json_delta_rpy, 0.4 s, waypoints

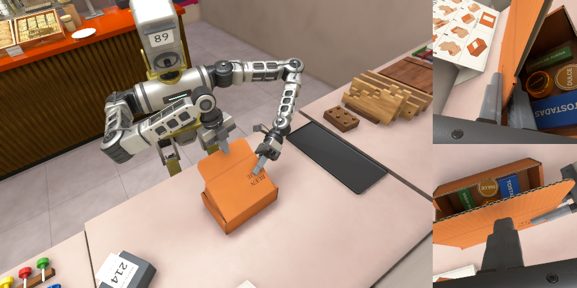R 407 78 244, 12 18 -98, -19 97 16, 0. L 462 159 140, 51 -81 -29, -63 -12 -77, 8. Base. Camera 917 -79 829, -67 17 -72, 36 93 -12

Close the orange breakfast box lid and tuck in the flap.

{"right": {"position": {"x": -28.6, "y": 26.0, "z": -35.1}, "rotation": {"roll": -0.6, "pitch": -1.3, "yaw": -0.3}}, "left": {"position": {"x": -0.1, "y": 0.5, "z": -2.2}, "rotation": {"roll": -0.5, "pitch": 0.5, "yaw": 0.1}, "grip": 0.00}}
